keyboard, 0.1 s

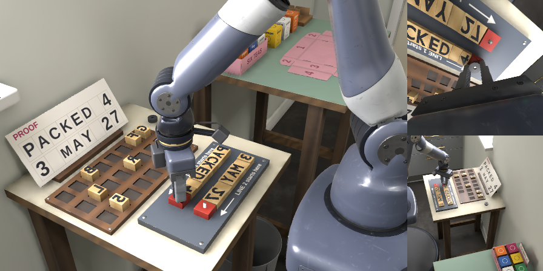R -56 562 618, 0 100 0, 27 0 -96, 24. Base. Camera 607, -1 57 82, 100 1 0

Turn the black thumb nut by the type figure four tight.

> e1 x9
